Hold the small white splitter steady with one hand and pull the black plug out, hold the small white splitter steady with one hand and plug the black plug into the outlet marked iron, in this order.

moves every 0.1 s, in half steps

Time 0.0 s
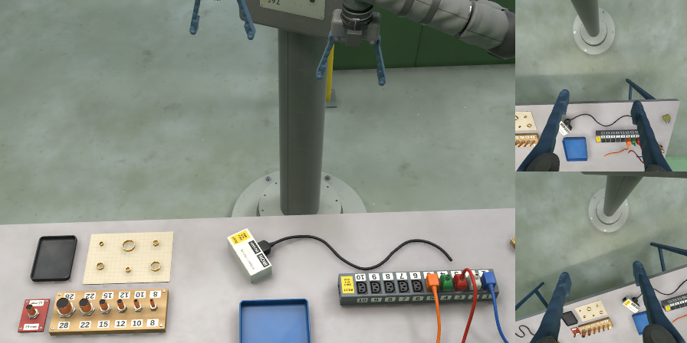C549 R468744568500600500598500482124e393704593 L542752533500600500598500482124e619717526

L500500500500500500497
R501502496501504498500 L498502496500496500500
R502506487501510496493 L494504491502490501489
R502514471501522491500 L484512477502480504500
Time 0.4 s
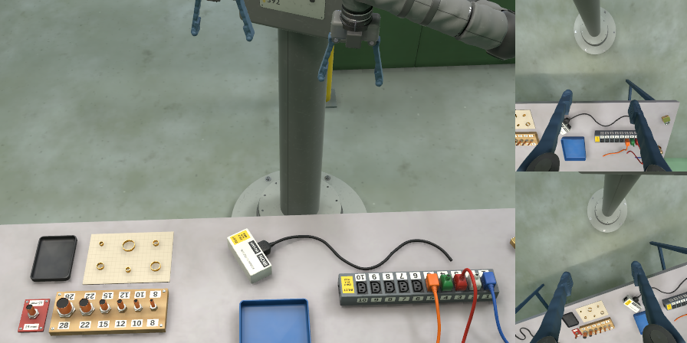C549 R469745567502600500598498478117e393705593 L541752533500600500599500485113e619717526

R506522451502536487492 L474520464502466504489
R506532432503550481500 L462528449504452505500
R507540416504560476493 L454536439506442506489
R507548409505566474500 L451542432505436508500
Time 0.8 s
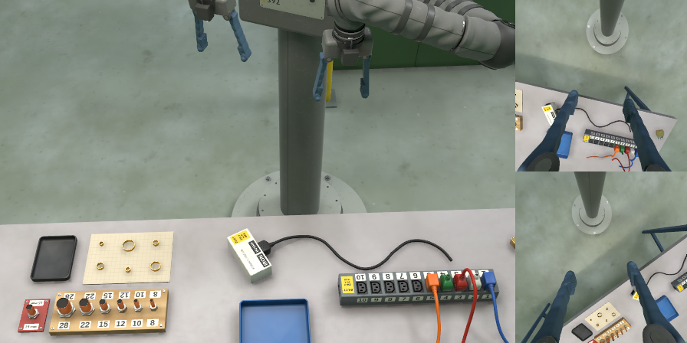C549 R470750555513599500586489450103e392713591 L535757524496600503599503514091e616721523

R507550405503570473493 L449546431503434509488
R508554403503570473500e500592486 L449548428503432509500
R508556403503572473493e503594485 L448550430503432509489
R508558403503572473500e508594488 L447552427505432508500
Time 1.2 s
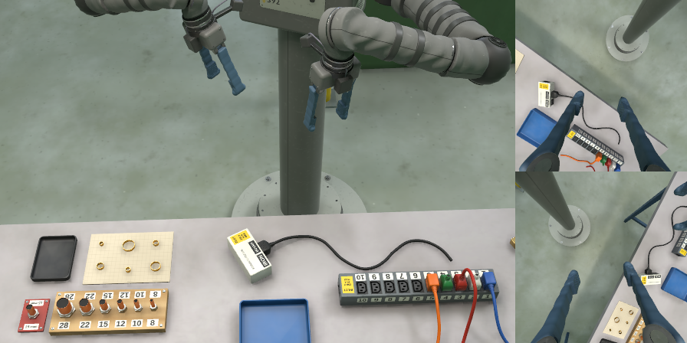C549 R471760538528596495556480419089e391728588 L526765512490599503585506552069e610729520

R508560403503572473493e510592492 L449554428505432508489
R507562402503570473500 L449556428503432509500e461562487
R508564400501570472492 L449560428503432509489
R508568400501572472500 L447562427503432509500
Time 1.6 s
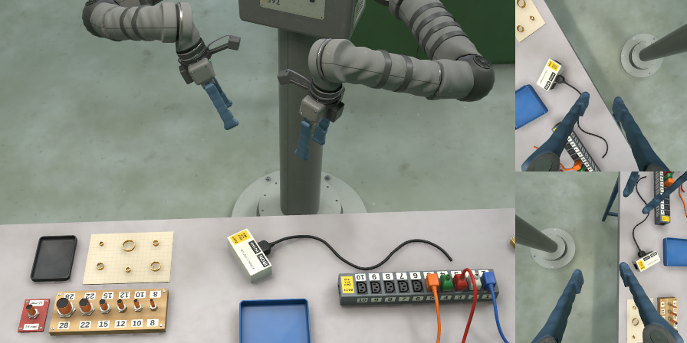C549 R472770521538591483514476404075e393744587 L517775500485599502557507582048e604739517

R507570402503572473496 L447564427503432509492
R505572401503572473500 L447566427503432509500
R507574402502572475500e537592498 L449570428503432509500
R506576399500572474500 L449572428503432509500
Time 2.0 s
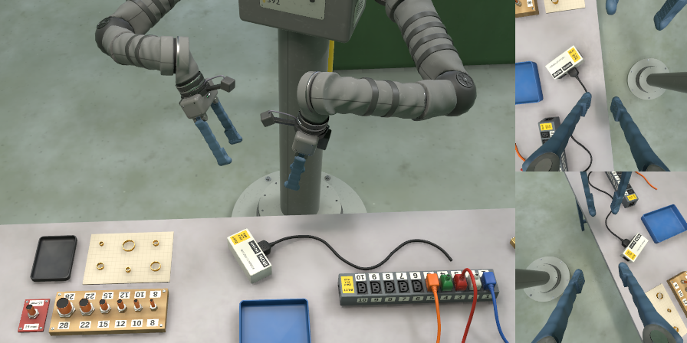C549 R473783504541585469470481407071e398758586 L508787487480598498520506598040e596748516

R507578402500572474500 L449574428503432509500e452550500
R503580400501572472500 L448576426502432508500e450544501
R503582400503572473500e555572496 L448578426502432508500e450534501
R504580407502568475500e546548492 L451576432502434508500e451526499
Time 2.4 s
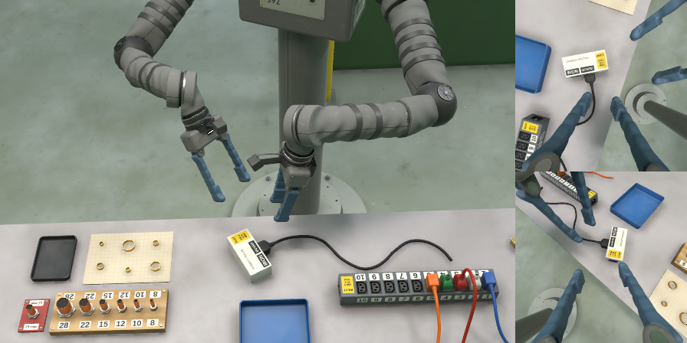C549 R473797487538580454432491428071e407773585 L499800475478597493480503598040e587756516

R504574414501562479500e535528490 L457570438503440507500e455520499
R503560433499550483500e525514490 L465556451501452506500e461516501
R501542451499536487500e517508492 L475540465499468504500e473510501
R501524472498522492500e510504495 L485524479499482504500e486506500
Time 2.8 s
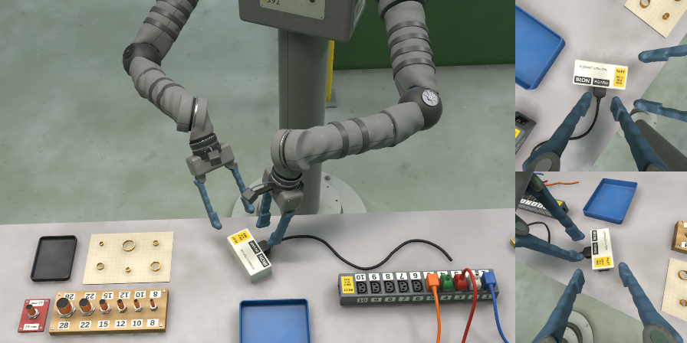C549 R474807476532577445414500449071e413776583 L493809467478597489455500589040e579759516

R502510487
L496502495499496502500
L498500499
hold
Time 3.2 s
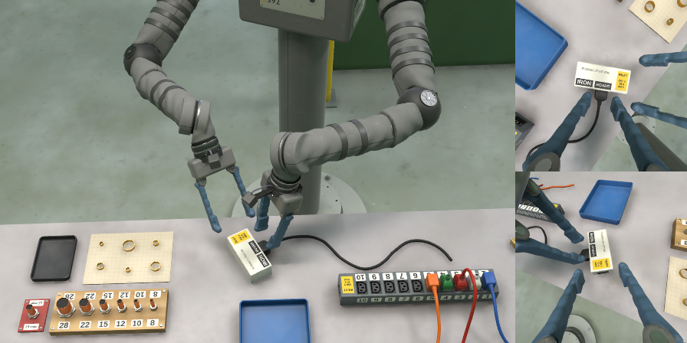C549 R474808475531577444412500452071e413777583 L493810466477597488452500588040e579759516

hold
R501504496500500500497 L498508499500500500497
R501510491500500500495 L497516498
R504520486 L495530497500498500500
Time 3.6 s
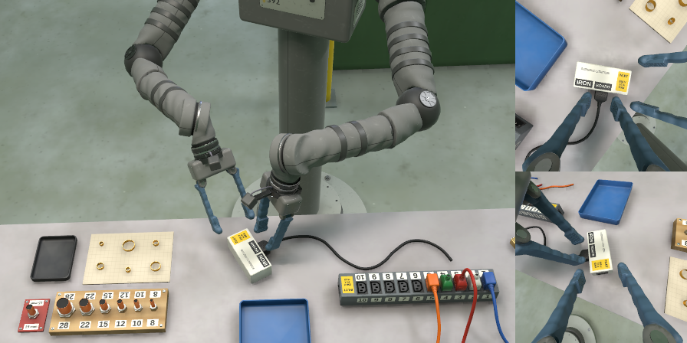C549 R474809474531577444412500452066e414777582 L492812466477597488452500588037e578760516

R506526483 L495538497
R507530486500498500500 L495542497
R505530489 L498538496
R503530492 L498530499
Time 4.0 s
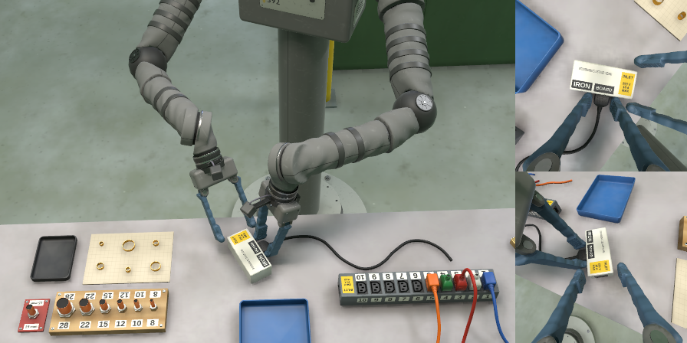C549 R475813472531577444413500451066e417778582 L491818465477597488451500587037e577763517

R504528493 L498524499
R502528494 L498514499
R503526495 L498508499500500500463
R501522496
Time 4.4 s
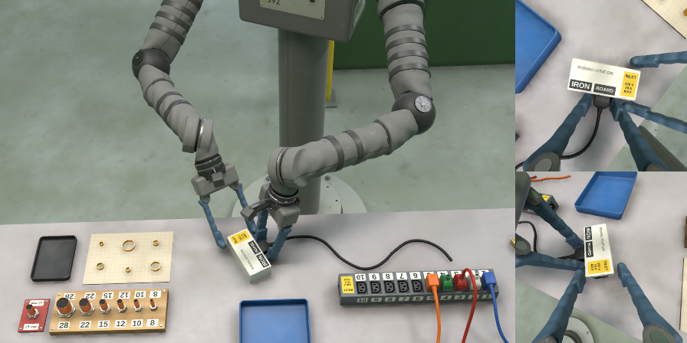C549 R476819471532577444413500451066e418780582 L491821465477597487451500587037e577764517

R502516497500500500496
R502510494
R504504493
hold
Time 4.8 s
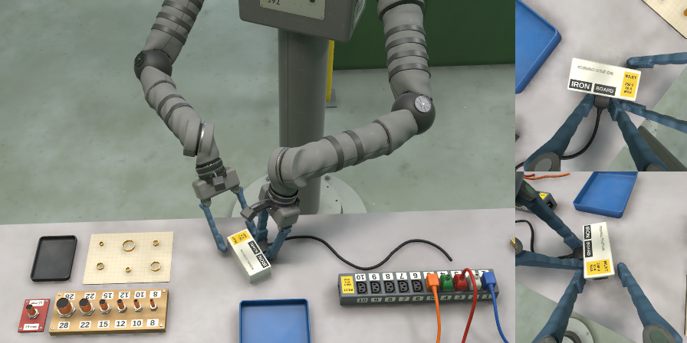C549 R476820470532577444413500451062e420781581 L491821465477597487451500587029e577764517

R502500497
hold
R501500498500500500460
R500500500500500500460
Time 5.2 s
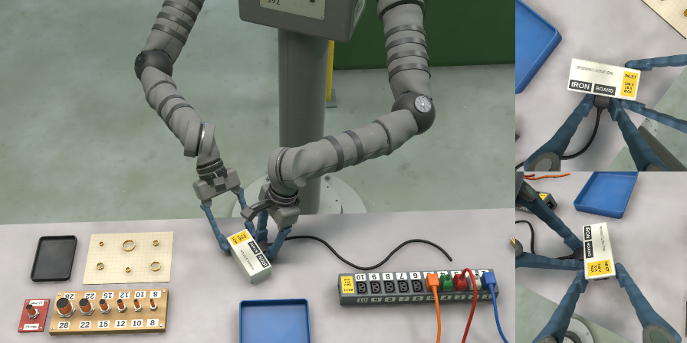C549 R476820470532577444413500451054e420781581 L491821465477597487451500587029e577764517

R500500500500502500490
R500500500500502500490
R500500500500500500490
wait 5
R496500499499504502500 L505500503
R494498498499508502500e494496501 L511502505501502498500
R492498497499510502500e491492499 L514502504501512498500
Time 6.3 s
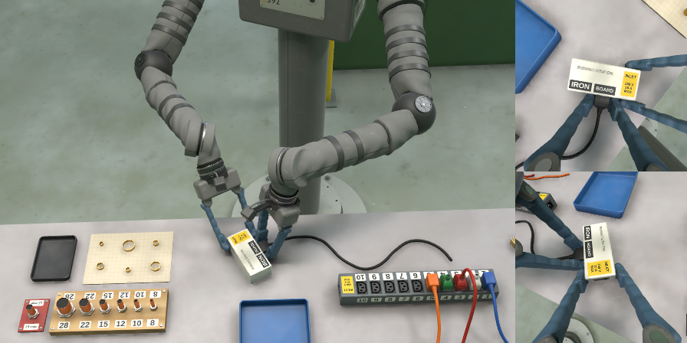C549 R477820470531577444412500452054e420781581 L492821465477597487452500587029e577764517

R487500494499512502500e489488498 L517502504501518498500
R483500494499512502500 L514504507501496498500
L512504510501472498500e513496499
L512504508501488498500e514488497
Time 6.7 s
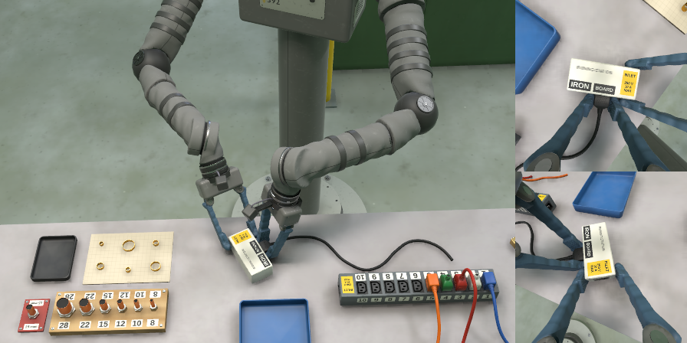C549 R477820470530576443411500454054e419779581 L492821466477596487451500587029e578764517

L515504503502516497500
L514504504504506498500
L512504508502480497500
L513504506502492497500
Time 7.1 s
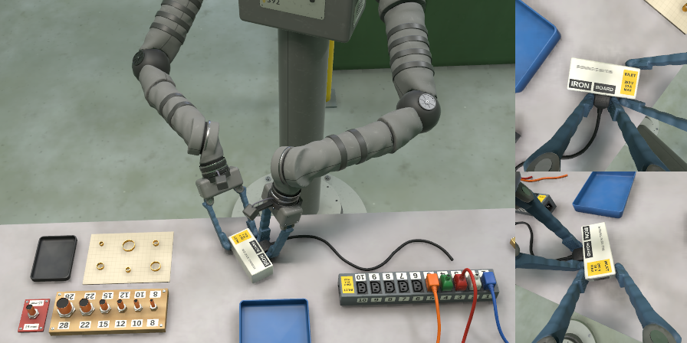C549 R477820470530576443411500454054e419779581 L493821466477597487451500587028e579762517

L513504502502518497500
R480500490501510503500 L512504503503506499500
L509504508501480498500
R479500491 L510504507501490498500
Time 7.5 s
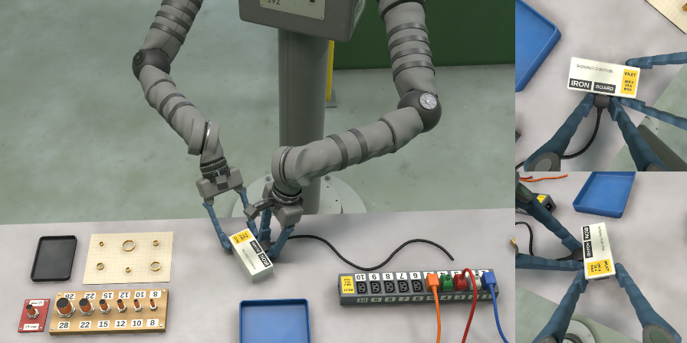C549 R477820470530576443411500454054e419779581 L493821466477596487451500587028e580762517

L513504502502518497500
L512504503504506498500
L511504509502480497500
L512504508501492498500
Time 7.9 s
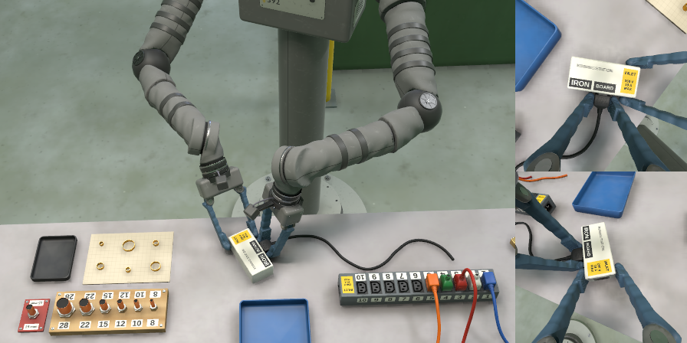C549 R477820470530576443411500454054e419779581 L493821466478597487450500587028e580762517

R481500492 L515504503501520498500
L516504501504520498500
L511504505501498498500e506506502
L502500504500488500500e502510504
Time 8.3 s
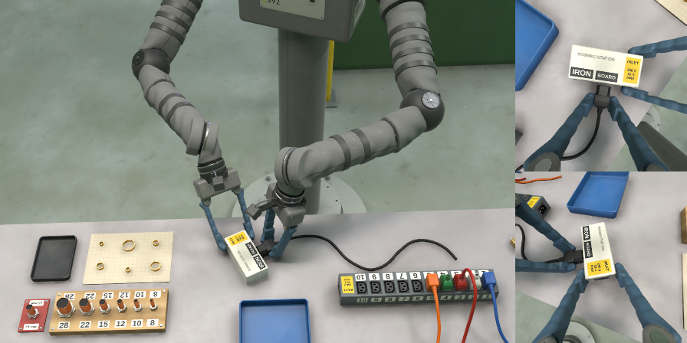C549 R475820469527576442410500457054e418779581 L495821467478597489455500589028e581761517

L502500504500490500500
hold
L500500500
hold
hold
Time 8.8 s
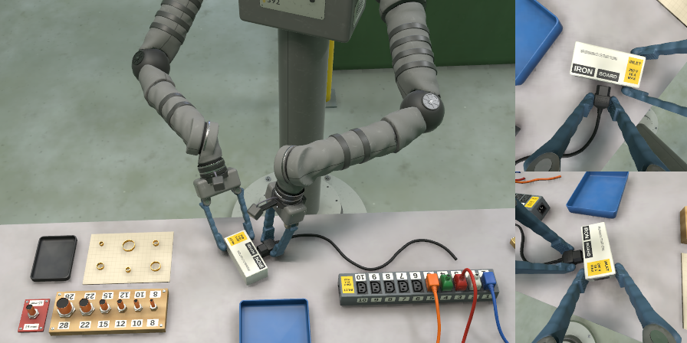C549 R475820469527577442410499457054e419779581 L495821467478597488451500587028e581762517

R500500500500500500512
hold
hold
hold
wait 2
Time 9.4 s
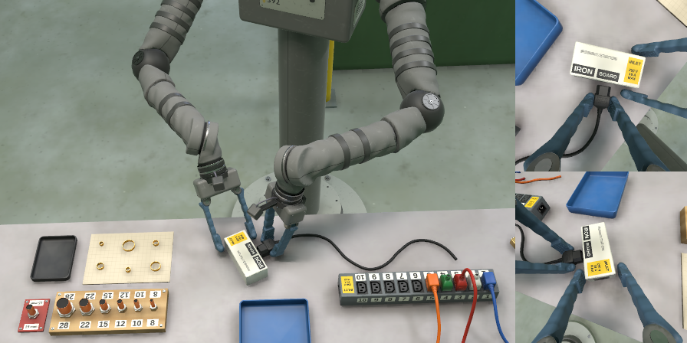C549 R475820469527577442410500457066e418779581 L495821467478597488451500587028e581762517

R503500495 L502500497
R508500488500498500500 L508500488500502500500
R514500475502494497500 L515498474499502502500
R522500462503490495500 L523498460498504503500
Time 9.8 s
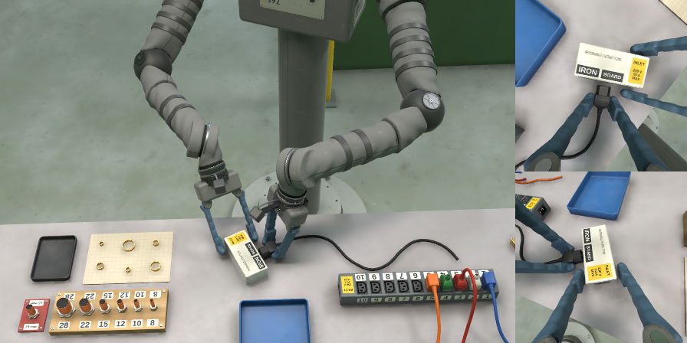C549 R476820467529577443410501456066e420778580 L497821464478597488452500588028e581762517

R526500457503490492500 L527498455498506503500
R521500464502490494500 L523498460
R514500475 L515498474
L507498486
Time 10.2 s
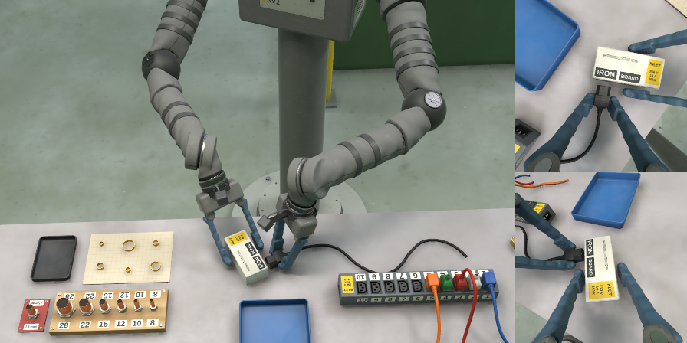C549 R479820461534576445413504451066e426775574 L500821459476596488454500589028e582761517

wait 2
R500500500500500500460
R500500500500500500460
R500500500500500500460
R500500500
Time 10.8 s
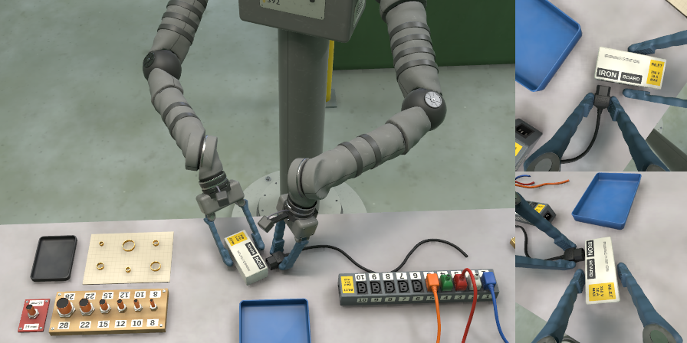C549 R480820461534576445413504451066e427775574 L500821458476596488454500589028e582761517

hold
R500500500500500500490
R500500500500500500490
R500500500500500500490
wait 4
L496500499502502497500
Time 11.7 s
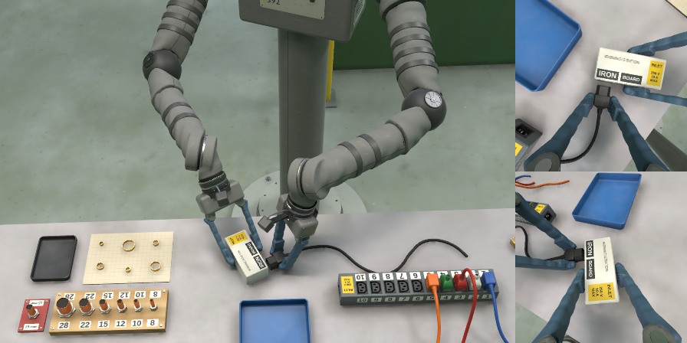C549 R480820461535576445413504451055e427775574 L500821458476596488454500589028e582761517

L494500498503502495500
L488498497503500495500
L487500494
L486500493
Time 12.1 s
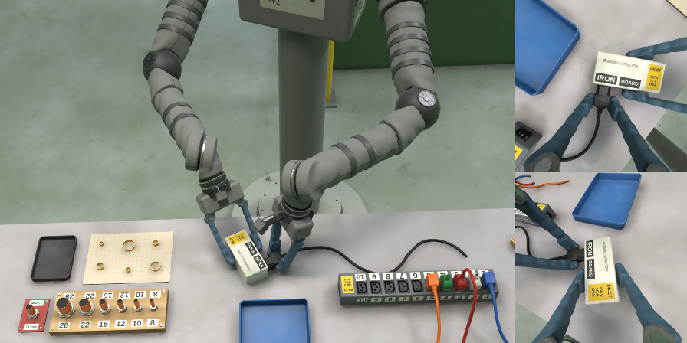C549 R480820461535576445413504451055e427775574 L498821457479597490454499589028e578759516

R503500499500498500500 L484500492
R506500502501496498500 L486498493
R508500503 L487498494
R509500504501496498500 L491498496
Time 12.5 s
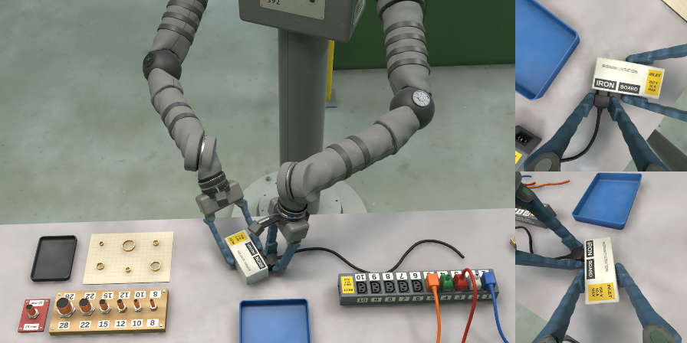C549 R480820460535576446413505450055e427775574 L497821456479597490454499589028e575759516

hold
L494498498499502502500
hold
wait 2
R512502503501494498500 L491498499
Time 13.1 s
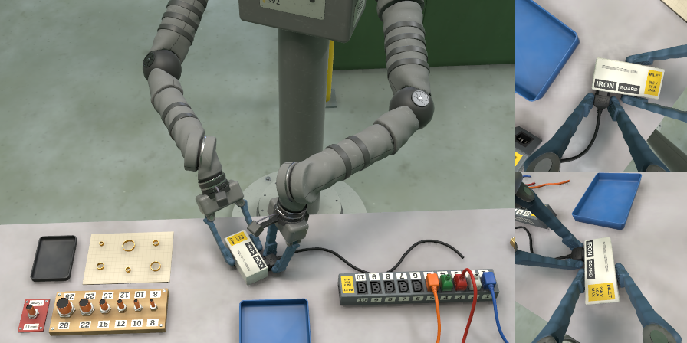C549 R480820460535576446413505451055e427775574 L496821456479597490455500589028e575759515

R514502504502492497500 L488498497499498502500
R516500505 L484498499499488502500
R517502506502492497500 L483498501499482502500
L488498497499506502500
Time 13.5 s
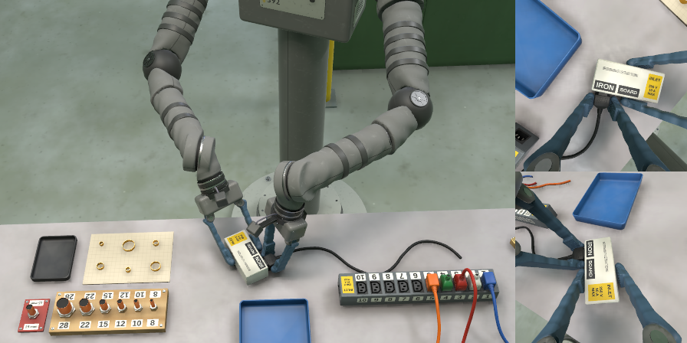C549 R480820460536576446414505450055e427775574 L496821456480597488449500586029e574759516

L491498492498530503500
L489498495498514503500
L486498503499484502500
L487498501499494502500
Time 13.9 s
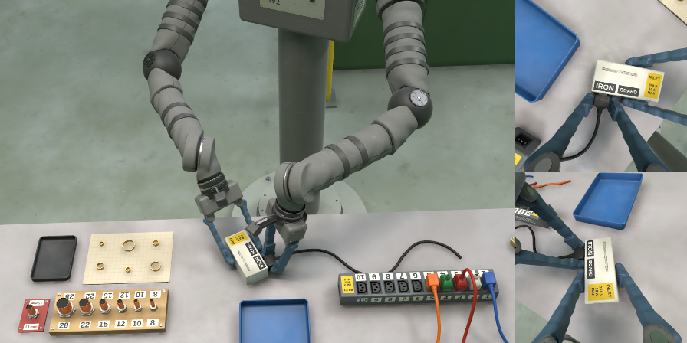C549 R480820461536576446414505449055e427775574 L495821456480597489452500587028e574758515

L490498493499520502500
L488498497499508502500
L486498503499482502500
L487498501499494502500
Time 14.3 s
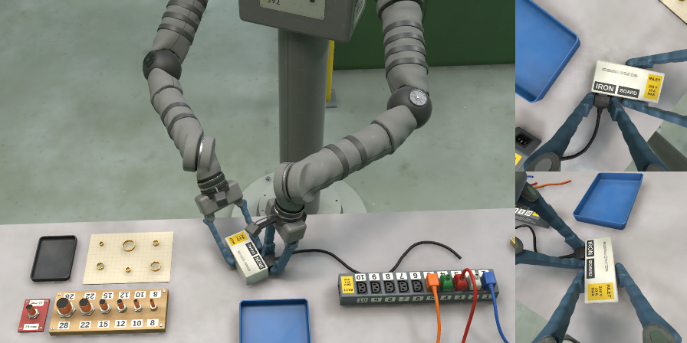C549 R480820461536576446414505449056e427775574 L495821456480597489451500587029e573758515

L489498495498520503500e490502501
R518502505 L488498497498510503500e492506502
L486498503498484503500
L487496501499494502500
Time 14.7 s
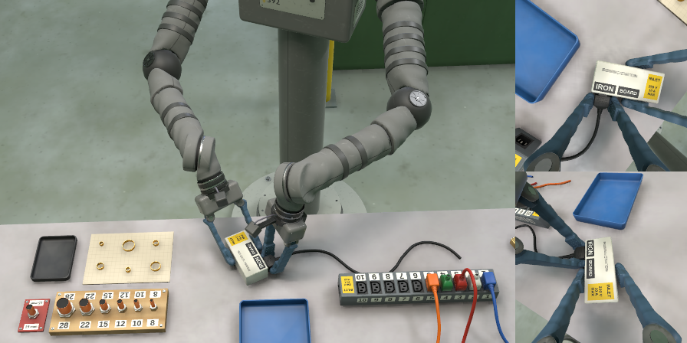C549 R480820461536576446414505449056e427775574 L495821455480597488452501588029e573759515

L489496495501520503500
L488496497501508503500
L485498505499482502500
R517502506 L487498501499494502500
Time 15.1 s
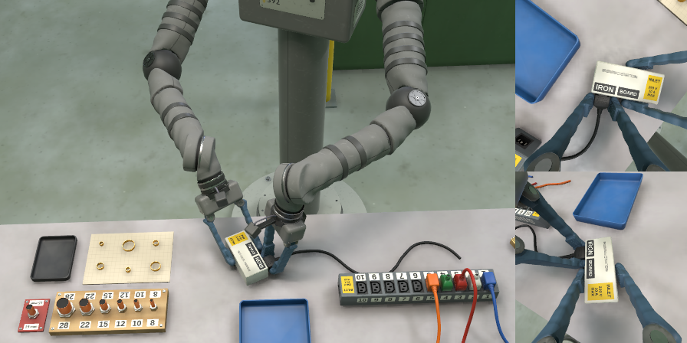C549 R480820461536576446414505449056e427775574 L495821455480597488451501587029e573758515

L491496496499520502500
L489498498499510504500
L486498503498484503500
L487496501498494503500
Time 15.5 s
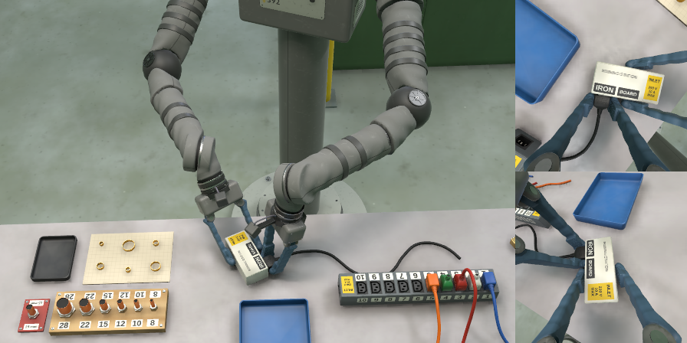C549 R480820461536576446414505449056e427775574 L495821455480597488452500588029e573758515

L489496495499520502500
L488496497501508503500
L486496503499482502500
L487496501499494502500
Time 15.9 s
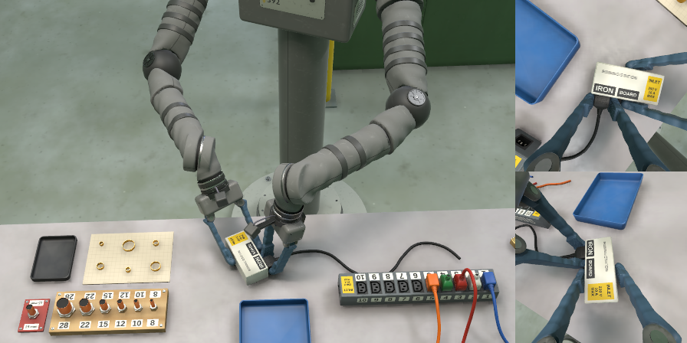C549 R480820461536576446414505449056e427775574 L495821455480597488451500587029e573758515

L491496496499520502500
L488498497501510503500e492506502
L486498503498484503500
L487498501498494503500
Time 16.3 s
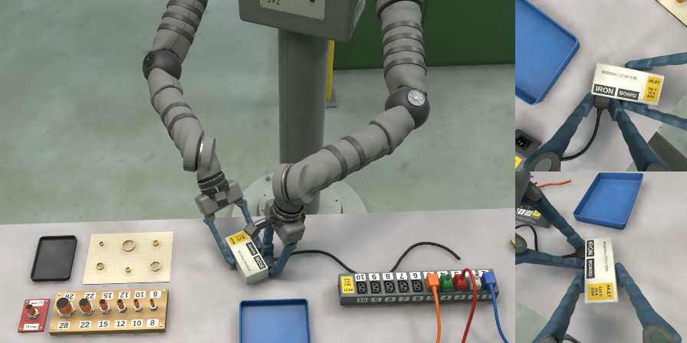C549 R480820461536576447414505449056e427775574 L495821455480597489452500588028e572758515

L491496496499520502500
L488496497501508503500
L486496503499480502500
L485496505498482503500
